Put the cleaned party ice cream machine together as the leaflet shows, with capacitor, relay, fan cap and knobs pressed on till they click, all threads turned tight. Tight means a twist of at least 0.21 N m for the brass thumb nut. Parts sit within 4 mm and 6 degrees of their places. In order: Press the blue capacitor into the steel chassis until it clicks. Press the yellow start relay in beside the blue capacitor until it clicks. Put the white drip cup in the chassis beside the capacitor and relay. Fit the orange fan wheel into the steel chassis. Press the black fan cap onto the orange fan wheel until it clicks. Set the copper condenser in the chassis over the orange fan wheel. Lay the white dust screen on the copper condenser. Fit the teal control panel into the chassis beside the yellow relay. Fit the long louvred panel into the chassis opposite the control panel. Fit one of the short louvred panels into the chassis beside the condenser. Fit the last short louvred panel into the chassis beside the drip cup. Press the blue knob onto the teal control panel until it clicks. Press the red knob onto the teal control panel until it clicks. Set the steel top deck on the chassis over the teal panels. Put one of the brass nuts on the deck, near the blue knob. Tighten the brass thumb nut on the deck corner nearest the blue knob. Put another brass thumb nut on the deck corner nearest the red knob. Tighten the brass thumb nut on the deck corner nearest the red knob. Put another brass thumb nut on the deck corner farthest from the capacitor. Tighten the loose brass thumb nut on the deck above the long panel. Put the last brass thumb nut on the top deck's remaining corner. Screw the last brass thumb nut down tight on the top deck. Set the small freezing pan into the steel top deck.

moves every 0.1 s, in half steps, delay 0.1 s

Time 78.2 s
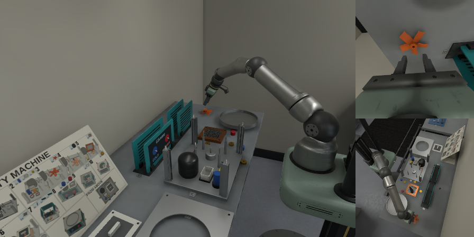C526 R540654608463591517458500409042e590572517

R497530504
R498538505500502500500
R499542503
R500538500
R500528500
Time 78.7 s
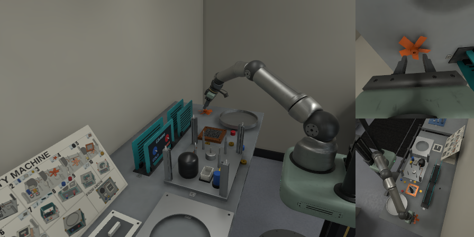C526 R540662609463591517458500409042e589577519

R500518500
hold
hold
R500500500
hold
R500500500500500500460
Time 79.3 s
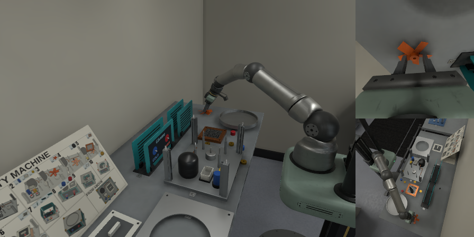C526 R540666609463591517457500409042e589579519

R500500500500500500460
R500500500500500500473
hold
R500496500
R500482500
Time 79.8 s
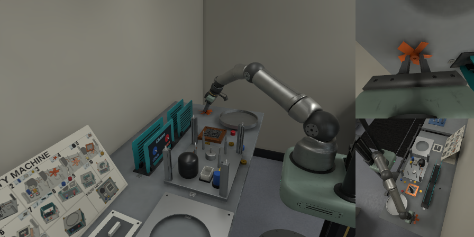C526 R540666609463591517457500410025e589579519

R500464500500498500500
R501430497500492500500
R501402493500486500500
R499380480500482500500
R495376464499476498500
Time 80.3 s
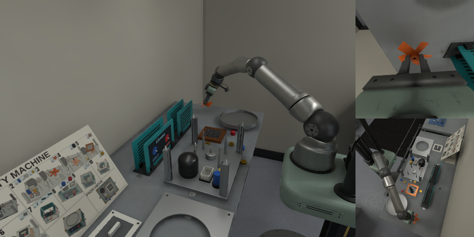C526 R540645607461591514466500406025e591568516

R493380440499470498500e520426465
R493392422500466500500
R493410402498464501500
R488432384497462499500
R488452371499462498500
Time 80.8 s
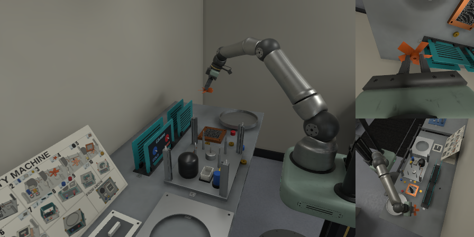C526 R538617583459591501498501400025e597546501

R487468364500464500500
R488484362497466499500
R490494361497466499500
R490500361497468499500
R489500359499468498500
